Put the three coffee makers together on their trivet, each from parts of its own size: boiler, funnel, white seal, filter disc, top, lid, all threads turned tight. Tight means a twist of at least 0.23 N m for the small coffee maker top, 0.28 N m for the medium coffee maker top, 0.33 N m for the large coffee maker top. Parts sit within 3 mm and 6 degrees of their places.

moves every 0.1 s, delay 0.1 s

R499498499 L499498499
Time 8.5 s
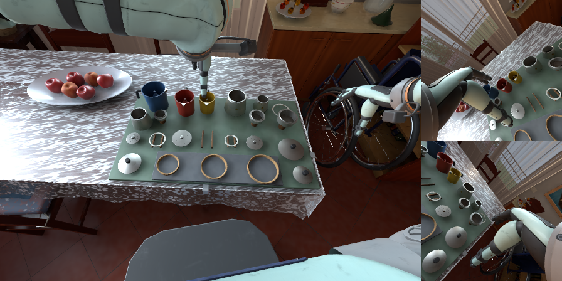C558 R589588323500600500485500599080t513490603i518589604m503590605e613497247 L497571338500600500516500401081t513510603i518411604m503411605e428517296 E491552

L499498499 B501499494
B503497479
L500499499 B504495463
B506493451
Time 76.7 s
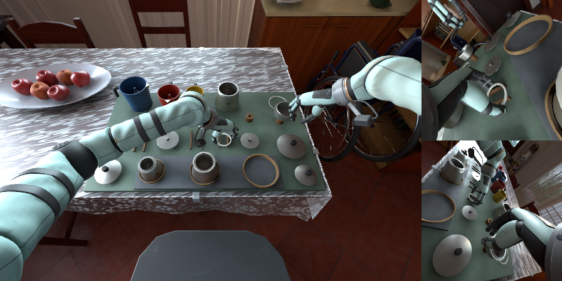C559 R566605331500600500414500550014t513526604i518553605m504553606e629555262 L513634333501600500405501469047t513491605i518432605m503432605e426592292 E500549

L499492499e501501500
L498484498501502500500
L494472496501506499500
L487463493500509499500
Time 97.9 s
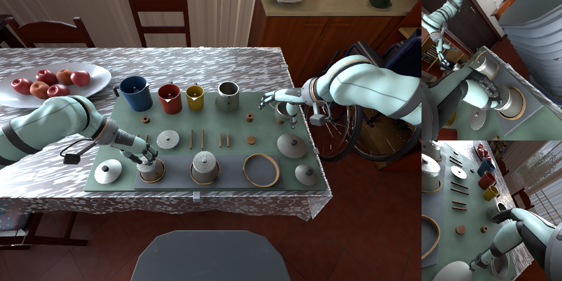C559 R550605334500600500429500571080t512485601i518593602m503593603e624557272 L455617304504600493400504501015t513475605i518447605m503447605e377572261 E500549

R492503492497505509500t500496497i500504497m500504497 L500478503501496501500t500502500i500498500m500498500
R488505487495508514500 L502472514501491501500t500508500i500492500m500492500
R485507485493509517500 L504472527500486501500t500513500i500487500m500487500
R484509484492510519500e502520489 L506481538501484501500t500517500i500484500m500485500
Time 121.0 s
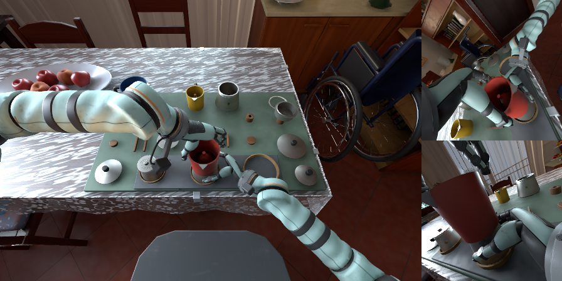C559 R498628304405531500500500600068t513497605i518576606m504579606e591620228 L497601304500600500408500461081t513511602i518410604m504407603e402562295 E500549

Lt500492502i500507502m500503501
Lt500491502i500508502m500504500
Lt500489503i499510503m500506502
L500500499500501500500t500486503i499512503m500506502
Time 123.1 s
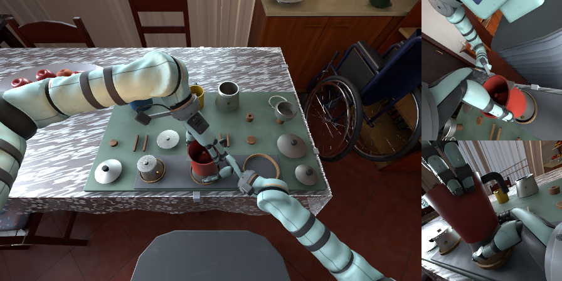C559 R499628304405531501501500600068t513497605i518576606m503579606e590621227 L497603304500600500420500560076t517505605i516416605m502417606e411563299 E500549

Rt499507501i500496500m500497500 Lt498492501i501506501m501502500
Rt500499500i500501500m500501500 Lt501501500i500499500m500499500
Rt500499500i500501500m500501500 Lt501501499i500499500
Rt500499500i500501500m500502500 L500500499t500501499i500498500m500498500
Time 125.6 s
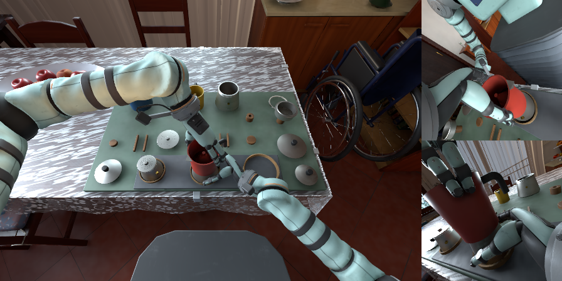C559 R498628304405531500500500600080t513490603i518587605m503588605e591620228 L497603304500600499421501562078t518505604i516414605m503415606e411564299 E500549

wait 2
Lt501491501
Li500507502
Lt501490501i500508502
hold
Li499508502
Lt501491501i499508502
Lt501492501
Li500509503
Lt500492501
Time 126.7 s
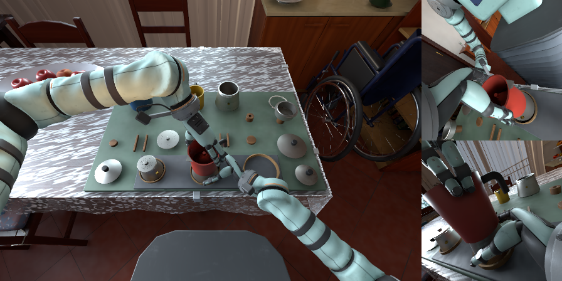C559 R498628304405531500500500600080t513490603i518587605m503588605e591620228 L497603304500600500421500562078t518504604i516411604m503415606e411564299 E500549

hold
Lt500490501i499511503
Lt500490501i499512503
hold
Li500512503
hold
Lt500490501
Li500512502
hold
Li500512502
hold
Lt499490501
Li499510503
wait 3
Li500513503
hold
Li500514503
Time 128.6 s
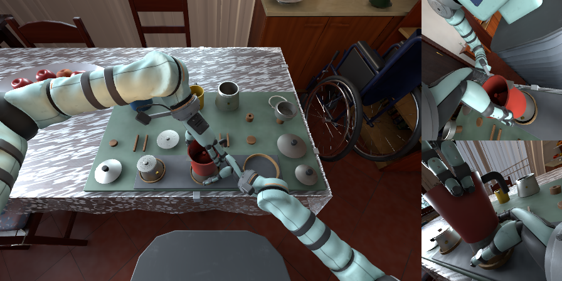C559 R498628304405531500500500600080t513490603i518587605m503588605e591620228 L497603304500600499421501561078t518504604i516413605m503415606e411564299 E500549

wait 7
Lt499490501
R504497499t500496498i500506497m500505498 L500495499
R515493499t500489495i500513493m500511495 L500485499
R529488499t502485491i500516490m500512493 L500474500501497500500t495493502i502506502m501504500
R541483499500500499500t498485490i500516490m500512492 L497469501500490501500t495497501i502502501m501509500
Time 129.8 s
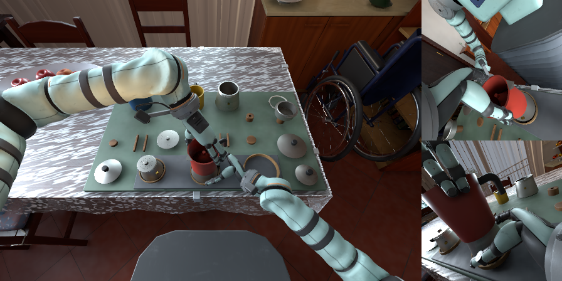C559 R501627304405531500500500600080t513486602i518591604m503593603e594619227 L497600304501600499421501561077t518504604i516414605m503415606e411562299 E500549

R545476502501499497500i500511491m500511492 L492471504500484501500t496498500m501507500
R540466508502497492500t499495496 L486475509500482500500t500487502i500508502m500501500
R530463518503495487500t501504502i500492505m500494504 L481481513500482499500t502473501i499516503m500504500
R516471534504494482500t501510507i500486509m500488508 L478488516500482500500t503461499i499523503m500509500
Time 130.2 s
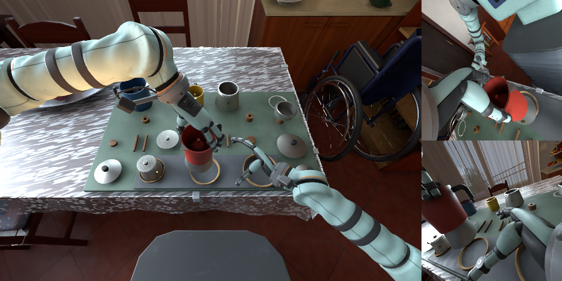C559 R517619305406535499499499600080t512472593i518606593m503606595e612606231 L494590305500600500412500547078t514507604i518414605m503417606e405554298 E500549

R505482546505494480500t501511507m500488508 L476493517500482500500t503464498m500511500
R498489551505494479500t500509505i500494503m500495503 L475496517500482500500i499524502
R494493552505494478500t500505503i500498501m500497502 L475498516500482500500
R492495552505494478500m500500501 L476498516501482500500t502466498
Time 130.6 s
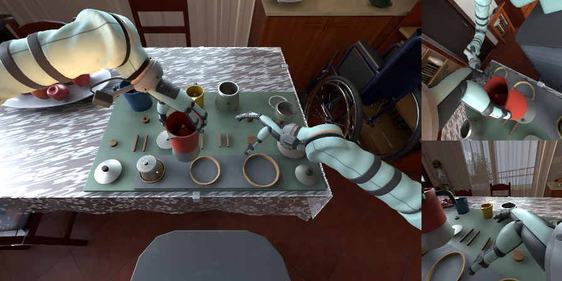C559 R524610324422562494487495599080t513482599i518594601m503595602e618592256 L484586314500600499401500517075t516502605i517414605m503416606e395550291 E500549

R492496552506494478500t500500499i499494502m500496501 L476497516501482501500
R492496552506494478500t500495497i500499500m500499500 L476497516500482501500
R492497551505494478500t500502500i500502499 L476498516500482500500
R491498551505494478500t500513504i500497501m500497501 L476498516500482500500
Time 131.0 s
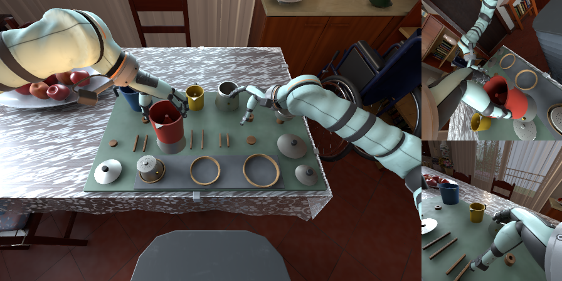C559 R522609348447585493476493597080t513484600i518590602m503593603e608582281 L473586321500600500401500489074t517502605i517415605m503416605e388548284 E500549

R491498551506494478500t500502501i500501500m500500501 L476498516501482500500
R491500551506493478500t500503501i500498501m500498501 L477498516501482500500
R491501543506494479500t500495499i500504499m500502500 L480501514500484501500
R494501523505495481500i500502500 L486505509500487501500
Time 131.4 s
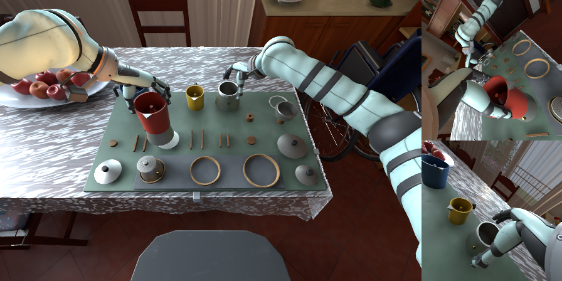C559 R520609371478597495464497593080t513489602i518591602m503592604e589572297 L463586329500600500407500462074t517502605i517415605m503416606e383545278 E500549

R498502506504496485500 L493505504501491500500
R499501499503498492500 L499501500501496500500
R500500498502499497500 L501498499
hold
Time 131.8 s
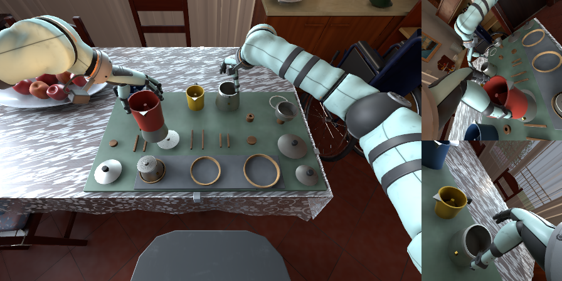C559 R519610378499600499458500591080t513486601i518594602m503594603e580568302 L459589332500600500414500450074t517502605i517415605m503416606e381545275 E500549

hold
hold
hold
hold
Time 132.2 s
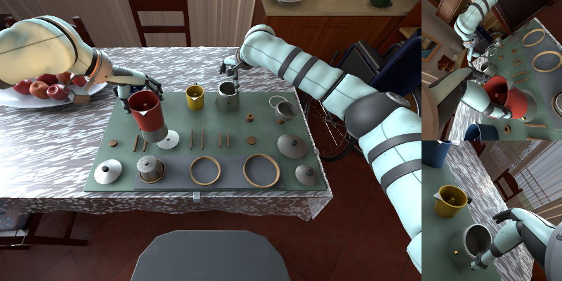C559 R518610378500600500457500590080t513486601i518593602m503594603e579568302 L458589332500600500414500450074t517502605i517415605m503416606e381545275 E500549

Lt502467498i498523503m501512500
R501498498 L502497498
hold
R502498498
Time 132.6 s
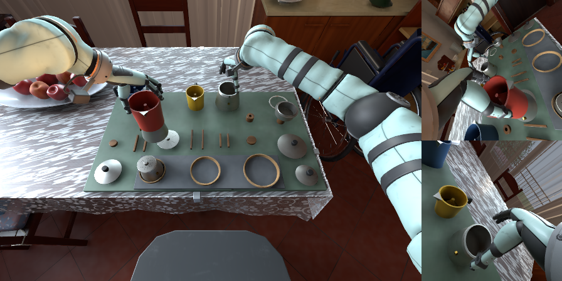C559 R518610377500600500457500590080t513486601i518593602m503594603e579568302 L459589332500600500414500450074t518502605i516414605m502416606e381545275 E500549

hold
Lt498467498i499525503
hold
hold
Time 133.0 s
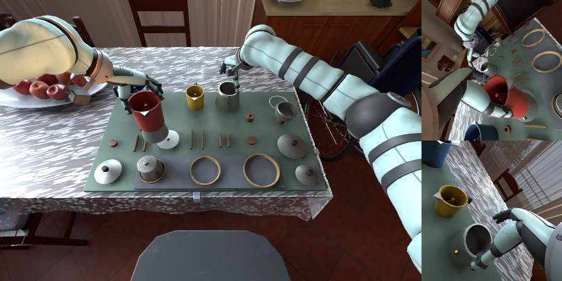C559 R519610377500600500457500590080t513486601i518593602m503594603e580568302 L459589332500600500413500450074t519502605i516414605m502416606e381545275 E500549

hold
hold
L507497494
L514498489
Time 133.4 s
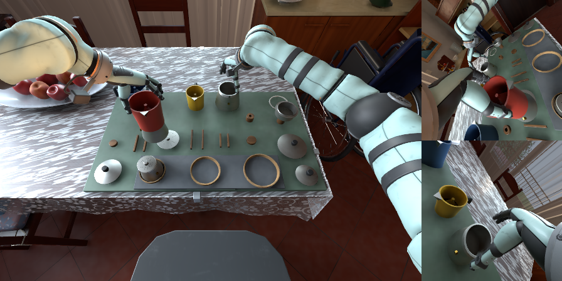C559 R519610377500600500457500590080t513486601i518593602m503594603e580568302 L459589332500600500414500450074t518502605i516414605m502416606e381545275 E500549

L521498484501500500500
L527497479
L530498477502500499500
L530498477t498467498i500525503m503512500
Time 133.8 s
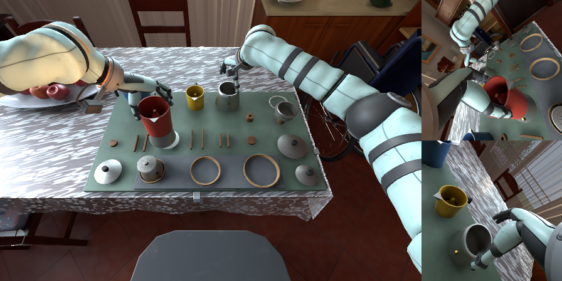C559 R519610377500600500457500590080t513486601i518593602m503594603e580568302 L465589327500600501414500450074t517502605i516414605m502416606e383545278 E500549

L531499476
L531500476501500499500
L530502477502500499500
L529504477
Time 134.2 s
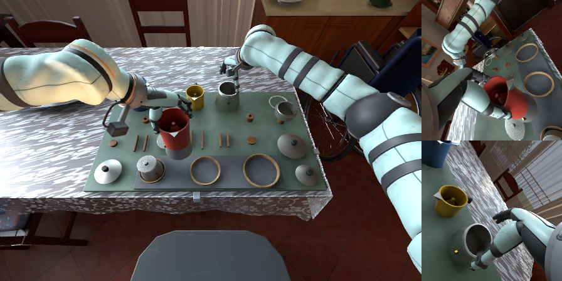C559 R519610377500600500457500590080t513486601i518593602m503594603e579568302 L480590316501600503414503449075t516502605i517414605m503416606e388547284 E500549

L529505477501501500500
L529505478502501499500
L524508481
L517510485
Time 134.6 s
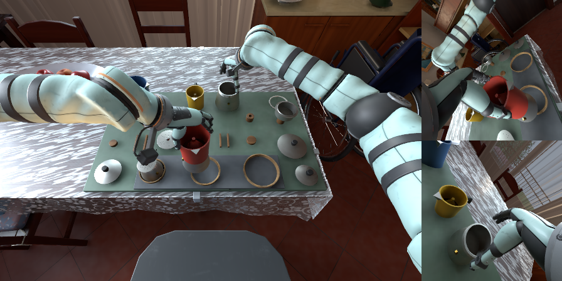C559 R519610377500600500457500590080t513486601i518593602m503594603e579568302 L493593307502600505414504450075t516502605i517414605m504416606e398551292 E500549

L509507491501500500500t501467499m501512500
L503503497
hold
L500498499
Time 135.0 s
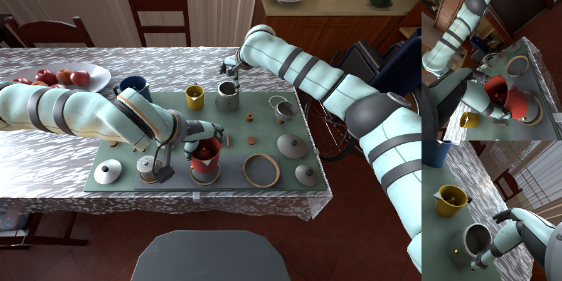C559 R519610377500600500457500590080t513486601i518593602m503594603e579568302 L498597303502600506414505450075t516502605i517414605m504416606e402555295 E500549

hold
hold
hold
hold
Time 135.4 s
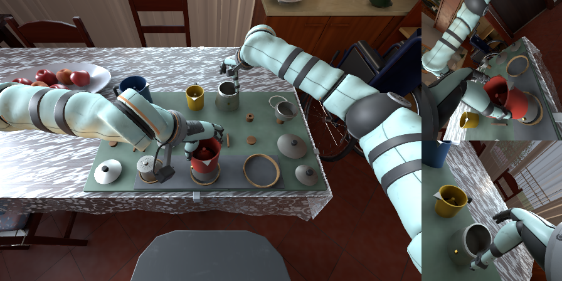C559 R519610377500600500457500590080t513486601i518593602m503594603e579568302 L498597303502600506414505450075t516503605i517414605m503416606e402556295 E500549

L499498499
Lt502467498
hold
hold
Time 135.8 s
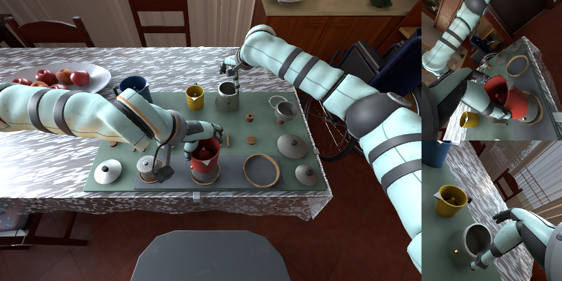C559 R519610377500600500457500590080t513486601i518593602m503594603e579568302 L497597303502600506414505450075t517503605i517414605m503416606e402556295 E500549

hold
hold
hold
L501502499
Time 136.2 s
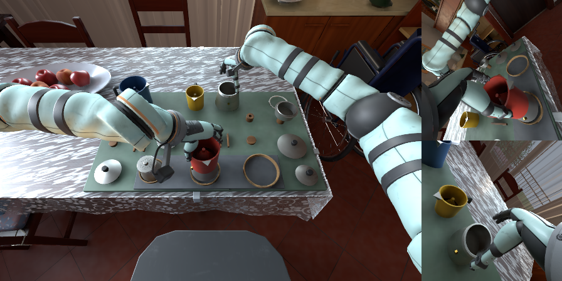C559 R519610377500600500457500590080t513486601i518593602m503594603e579568302 L497597303502600506414505450074t518502605i517414605m503416606e402556295 E500549

L501507499
L500508498
L500506498
L500503499501500500500
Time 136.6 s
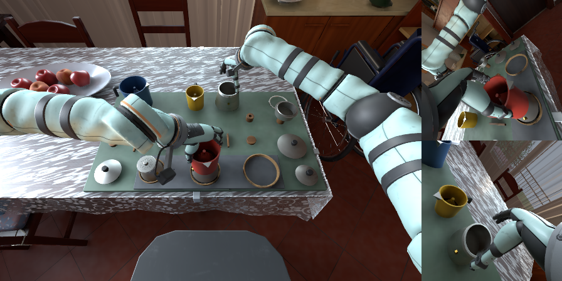C559 R519610377500600500457500590080t513486601i518593602m503594603e579568302 L497600303502600506414505450074t518502605i517414605m503416606e402558295 E500549

L501502499t499475500i499519503m500509500
Lt500492501i500506501m500503500
L500500499t500501500i500499500m500499500
Li500499500m501498500
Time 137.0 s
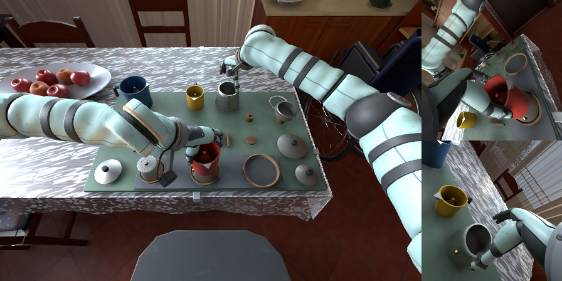C559 R519610377500600500457500590080t513486601i518593602m503594603e579568302 L498602304502600507414506450076t518504604i517414605m503416606e402560295 E500549

Lt500501500i500499499m501498500
Lt500501500i500499499m500497500
Lt499506499i500496498m500494499
Lt497509497i501490495m500494498
Lt496507497i501489493
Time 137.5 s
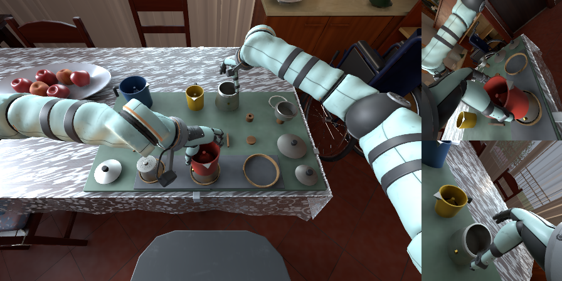C559 R519610377500600500457500590080t513486601i518593602m503594603e579568302 L498602304503600507414506450081t518509604i517411604m503411605e402560295 E500549

Lt496503498i501489493
Lt499501500i501500499
Li500505503
Li500507504
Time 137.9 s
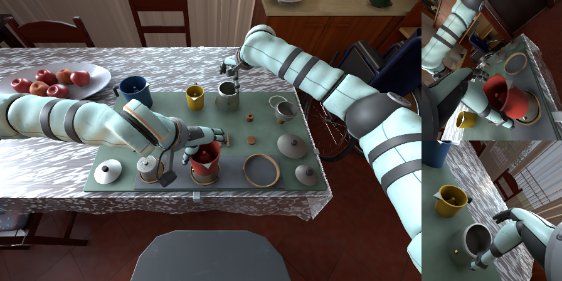C559 R519610377500600500457500590080t513486601i518593602m503594603e579568302 L497602303502600507414506450081t514514601i518401598m504408604e402560295 E500549

Lt498499500
Lt498499500
L500496499
L500486499
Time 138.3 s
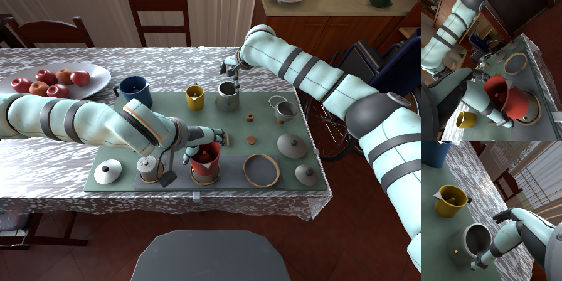C559 R519610377500600500457500590080t513486601i518593602m503594603e579568302 L497602303502600507414506450081t513513602i518408602m504408604e402560295 E500549

L499474500t500497501i500501501m500502501
L490465507499500500500t500492502i500507503m500508501
L479463515498500501500t500489502i500511503m500512501
L467474523498500501500i500511502m500510501
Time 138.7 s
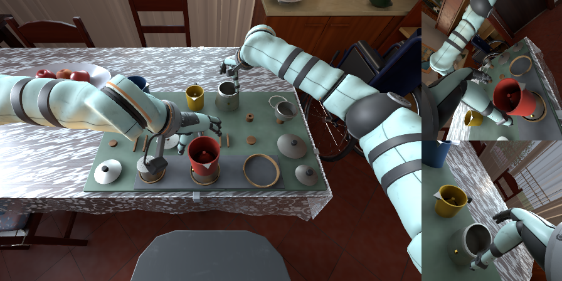C559 R519610377500600500457500590080t513486601i518593602m503594603e579568302 L494591306502600506414505450081t513509603i518412604m504413605e400551294 E500549

R499499499t500503501i500497501m500497501 L459487529498500500500i500509501m500511501
R499505499t500506502i500495502 L456495532498500501500t500493500i500510500m500512500
R500511499t500502501i500497501 L455498533498500501500t500488500i500511500m500512500
R500516499t500506501i500496501m500498500 L456499533498500501500t500487501i500511500m500512500
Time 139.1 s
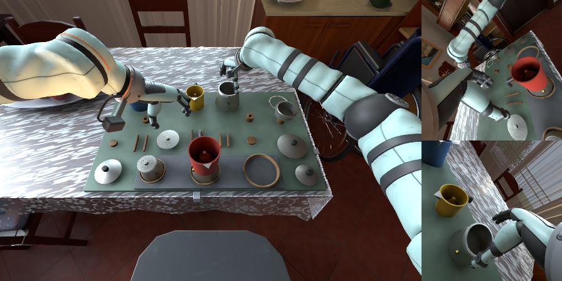C559 R519611378500600500457500590080t513488602i518591603m503592604e579568302 L479586317501600503413503450064t513501604i518423606m504425606e388544284 E500549

R500517498t500514503i500491503m500495501 L459500530498500501500t500488500i500511500m500512500
R501512498t500501500i500501500m500499500 L468505523t500489500i500512500m500512500
R501506498t500507502i500495502m500495501 L479509515499500502500t500490500i500512500
Rt500517503i500490502m500493501 L490506507t500490500i500506500m500506500
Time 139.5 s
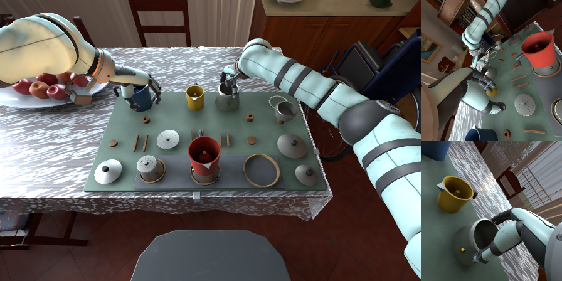C559 R519618377500600500457500590079t513495604i518585605m503588605e578572301 L461587330501600500413501450034t513486605i518438606m504440606e382544276 E500549

Rt501530502i499481503m500489501 Lt500494500i500504500m500502500
Rt501530502i499482503m500491501 L501499499t500493498i500507498m500505499
Rt501533499i499479501m500489499 Lt500499500i500503500m500502500
Rt501532499i499478501 Lt500496499i500503499m500502499
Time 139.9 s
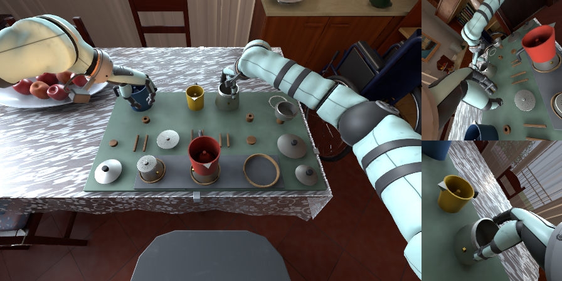C559 R518619377500600500457500590073t513498605i518583606m503583606e578572301 L459589332500600500413499450015t513475604i518448605m504447605e381545276 E500549

Lt501487496i500508497m500504498
Lt500499500i500501500m500499500
Lt500495499i500503500m500502500
Lt499506502i500494502m500497501
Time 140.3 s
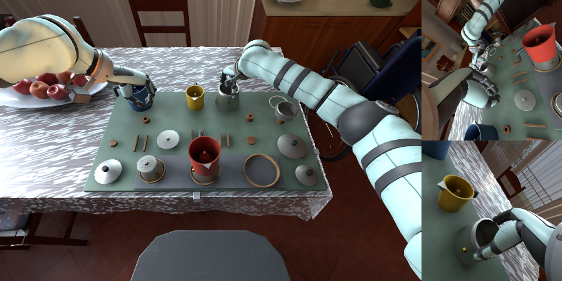C559 R518619377500600500457500590071t513498605i518581606m503582605e578572301 L459589332500600500413499450005t513468602i518453603m504450604e381545276 E500549

hold
L501498499
hold
hold
R501491499500499500500t499532499m501490500
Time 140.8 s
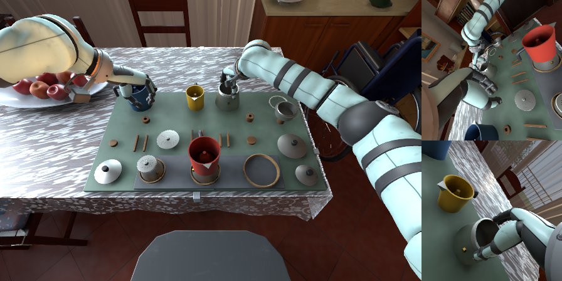C559 R518619377500600500457500590071t513498605i518582606m503582605e578572301 L459589332500600500413499450014t512474604i518447605m504447605e382545276 E500549

R502483496500497500500
R505475483501492500500
R510471469501486500500
R515479456500483500500
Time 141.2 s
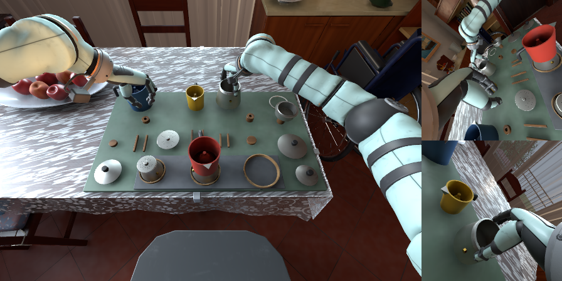C559 R519613374500600500452500588071t511498605i518582606m503583605e582570300 L459589332500600499413499450015t512474604i518447605m504447605e382545275 E500549

R517490448499482501500t502532499m500489500
R517497446499482501500
R517498446499481500500
R517498445499481500500
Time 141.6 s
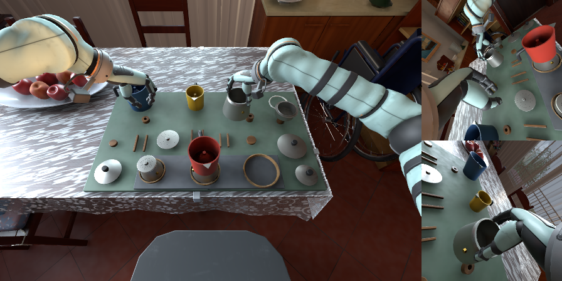C559 R526608354500600501431499572071t511498605i518582606m503583605e600570292 L459589332500600500413499450015t512474604i518447605m504447605e381545276 E500549

R517498445499482500500t503532499
R517498445498482500500
R517498445498481500500
R517498446499481500500
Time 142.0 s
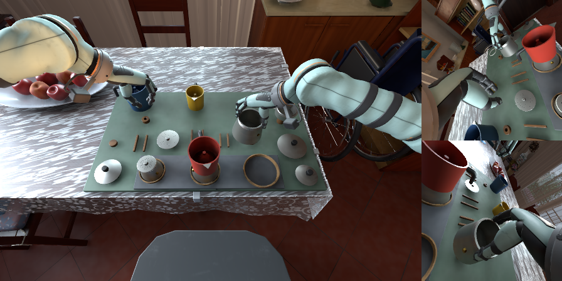C559 R533608330500600501414499551071t512498605i518582606m503583605e615568280 L459589332500600500413499450015t512474604i518447605m504447605e381545276 E500549

R516500447499482500500
R514504454499484500500
R511508464499486500500
R506508480499491500500
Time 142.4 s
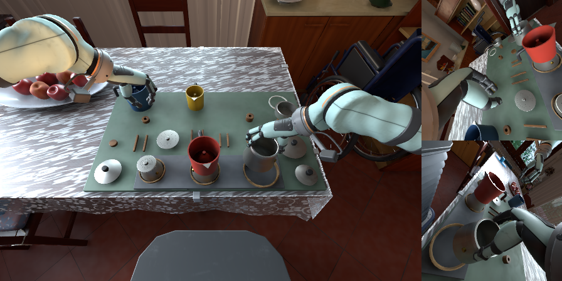C559 R539609310500600501404499529071t513498605i518582606m503583605e626564267 L459589332500600500413499450015t512474604i518447605m504447605e381545276 E500549

R502505493
hold
R499499499
hold
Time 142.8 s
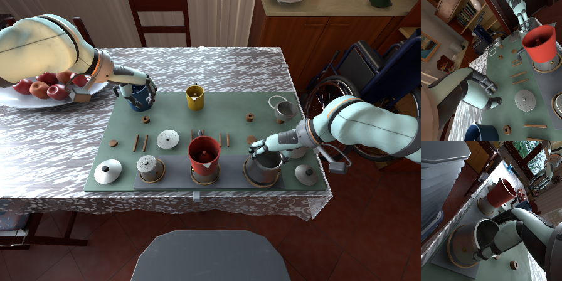C559 R541612304499600500402499519071t513498605i518582606m503583605e627565264 L459589333499600500413499450015t512474604i518447605m504447605e381545276 E500549

hold
hold
hold
Rt501531499
R499498500
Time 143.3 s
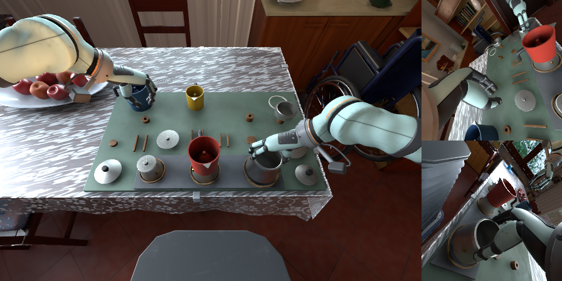C559 R541612303499600500402499519071t513498605i518582606m503583605e627565264 L459589333499600500413499450015t512474604i518447605m504447605e381545276 E500549

hold
hold
hold
hold
hold
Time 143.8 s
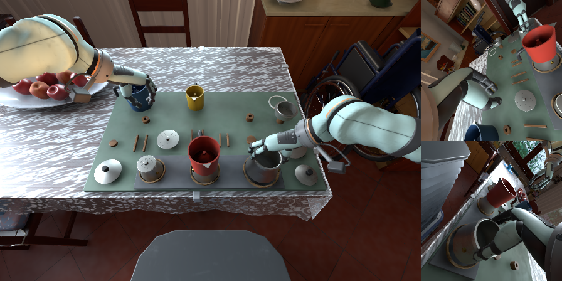C559 R541613304499600500402499519071t513498605i518582606m503583605e627565264 L459589333499600500413499450015t512474604i518447605m504447605e381545276 E500549

hold
R500503498501500499500
R500507497502500498500
R500506497
R500504498
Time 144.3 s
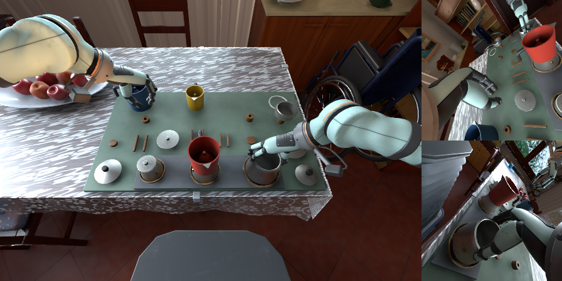C559 R541615303501600502402501519071t513498605i518582606m503583605e627566264 L459589333499600500413499450015t512474604i518447605m504447605e381545276 E500549

R500503498
R500502498t500523501i499485502m501491501
Rt500508501i500495501m500497500
R500499499t500499500i500501500m500501500
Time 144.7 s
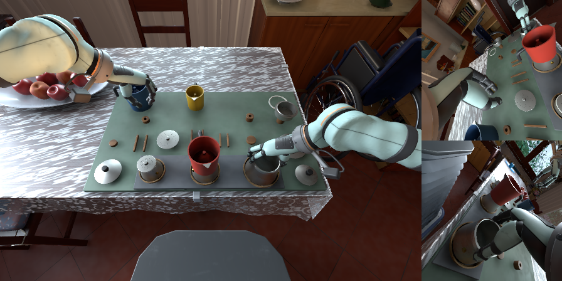C559 R541617303501600502402501519072t513498605i518582606m503583605e627567264 L459589333499600500413499450015t512474604i518447605m504447605e381545276 E500549

Rt500499500i500501500m500501500
Rt500499500i500501500m500502500
Rt500499500i500501500m500502500
Rt500498500i500502500m500503500
hold
Ri500501500
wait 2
Rm500502500
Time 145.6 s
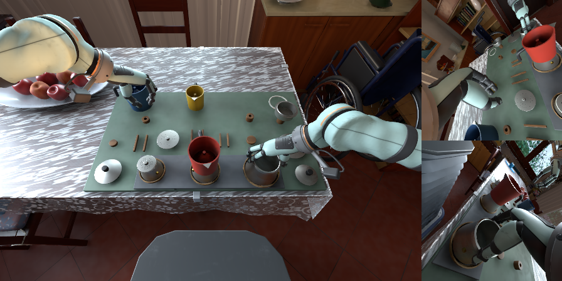C559 R541617303501600502402501519080t512493604i518587605m503587605e627567264 L459589333499600500413499450015t512474604i518447605m504447605e381545276 E500549

Rt500498500
Ri500501500
hold
Rt500499500
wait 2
R500487499500499499500
R502476503500497498500t500503501i500497501m500498500
R507477518501492496500t500509501i500492501m500492500
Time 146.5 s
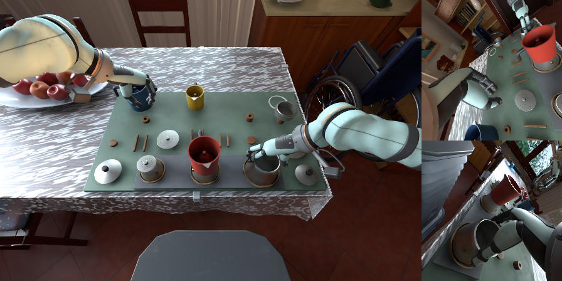C559 R541615303502600502402501518080t512491604i518587605m503589605e627566264 L459589333499600500413499450015t512474604i518447605m504447605e381545276 E500549

R512483533501487493500t500512501i500489500m500488500
R515490542500484491500t500511500i500491499m500488500
R517496546500483491500t500509499i500492499m500488500
R518498546501483491500t500509500i500489500m500488500
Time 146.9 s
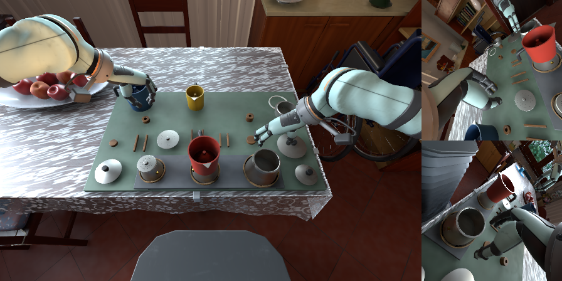C559 R546608316511599503401511501062t513502605i518576605m503578605e623561273 L459589333499600500413499450015t512474604i518447605m504447605e381545277 E500549

R518498545501484491500t500512500i500487500m500488500
R517498545501484491500t500512500i500488500m500488500
R517500544502484491500t500510500i500495500m500492500
R515505538502485491500t500503500i500495500m500494500
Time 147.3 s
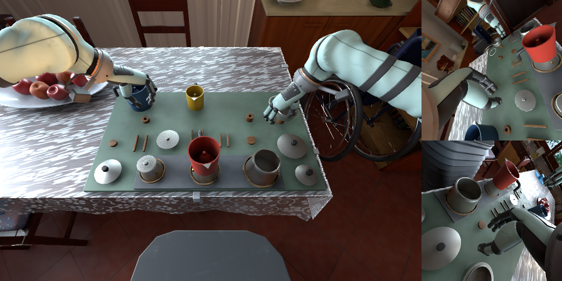C559 R555607337521597507406522475035t512515605i518562605m503563606e612561285 L459589332499600500413499450015t512474604i518447605m504447605e381545276 E500549

R511509529502488492500t500503500i500496500
R506508515502493495500t500503499i500497499m500498499
R502505503t501513497i500492498m501495498
R501502499t500503500i500499500m500499500 L501498498
